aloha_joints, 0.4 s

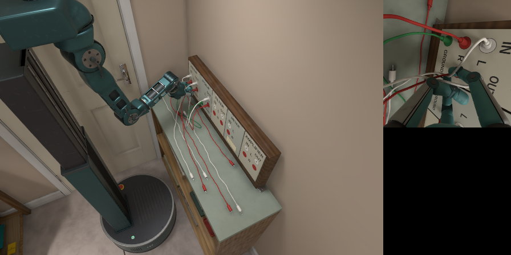R joints -23 6 99 16 -87 25, 517 208 979, 76 26 -59, 65 -27 71, 18, tips 0 30 107, 10 6 154, -8 5 153. Torso joints 836. Base. Camera 151 -727 1864, 23 59 -77, 92 -39 -2
[-0.397, 0.106, 1.720, 0.286, -1.515, 0.430, 0.12, 0.000, 0.030, 0.107, 0.010, 0.006, 0.154, -0.008, 0.005, 0.153, 0.836, 0.000, 0.000, 0.000]

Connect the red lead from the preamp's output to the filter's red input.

[-0.386, 0.139, 1.678, 0.289, -1.510, 0.421, 0.09, 0.000, 0.030, 0.106, -0.002, -0.002, 0.147, 0.011, -0.006, 0.139, 0.836, 0.000, 0.000, 0.000]
